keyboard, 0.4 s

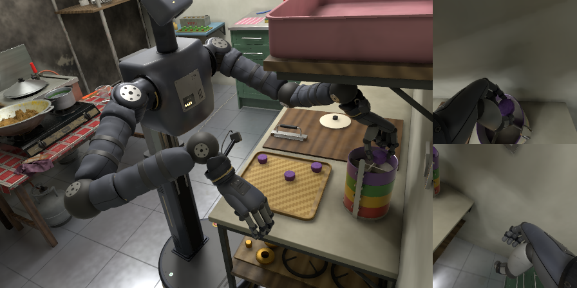R 8 588 540, 0 100 0, 80 0 -60, 47, tips 15 16 124, 21 78 125, 4 79 125, -12 79 122, -28 81 109. L 394 596 752, -4 96 -27, -100 -4 1, 20, tips 15 -22 124, 15 -70 125, 7 -44 69, -10 -41 61, -21 -40 55. Base. Camera 833, -8 55 83, 99 14 0

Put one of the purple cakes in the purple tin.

L> d2 f5 s2 x15
